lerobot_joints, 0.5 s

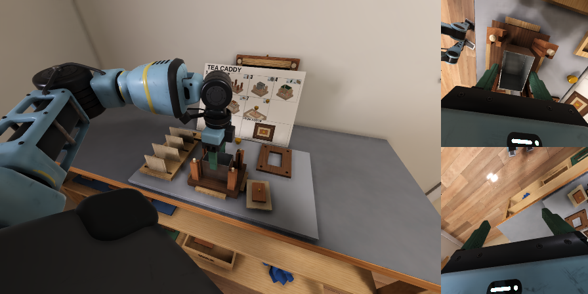R joints 154 39 -89 110 -56 102 -106, 401 -161 1139, 0 0 -100, 0 100 0, 110. L joints 133 60 -100 112 97 -89 -17, 472 301 943, 0 0 -100, 93 36 0, 66. Torso joints 378. Head 40 39. Camera 190 55 1291, 59 50 -64, 64 -77 0
{"right_j1.pos": 153.9, "right_j2.pos": 39.4, "right_j3.pos": -88.9, "right_j4.pos": 109.6, "right_j5.pos": -56.3, "right_j6.pos": 102.0, "right_j7.pos": -105.9, "right_grip.pos": 100, "left_j1.pos": 133.1, "left_j2.pos": 59.6, "left_j3.pos": -100.1, "left_j4.pos": 112.3, "left_j5.pos": 97.1, "left_j6.pos": -89.3, "left_j7.pos": -16.8, "left_grip.pos": 60, "t1.pos": 378.3, "pan.pos": 40.0, "tilt.pos": 39.4}

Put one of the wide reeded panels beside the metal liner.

{"right_j1.pos": 154.0, "right_j2.pos": 39.3, "right_j3.pos": -88.9, "right_j4.pos": 109.6, "right_j5.pos": -56.2, "right_j6.pos": 102.0, "right_j7.pos": -105.8, "right_grip.pos": 100, "left_j1.pos": 138.5, "left_j2.pos": 67.2, "left_j3.pos": -98.5, "left_j4.pos": 112.5, "left_j5.pos": 100.3, "left_j6.pos": -95.7, "left_j7.pos": -23.5, "left_grip.pos": 20, "t1.pos": 378.2, "pan.pos": 39.9, "tilt.pos": 39.4}
